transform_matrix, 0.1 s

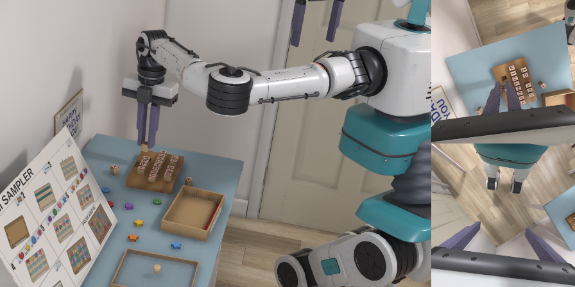R 372 20 294, 0 0 -100, 0 100 0, 128. L 376 545 74, 0 0 -100, -81 -58 0, 16. Base. Camera -838 1317 817, 69 -57 -45, -58 -80 12
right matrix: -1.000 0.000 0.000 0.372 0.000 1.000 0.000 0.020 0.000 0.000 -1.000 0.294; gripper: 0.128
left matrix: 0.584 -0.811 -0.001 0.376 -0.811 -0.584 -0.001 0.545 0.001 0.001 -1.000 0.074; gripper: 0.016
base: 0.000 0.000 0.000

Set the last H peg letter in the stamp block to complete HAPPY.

right matrix: -1.000 0.000 0.000 0.372 0.000 1.000 0.001 0.020 0.000 0.001 -1.000 0.294
left matrix: 0.710 -0.704 0.000 0.380 -0.704 -0.710 -0.001 0.535 0.001 0.001 -1.000 0.073; gripper: 0.000
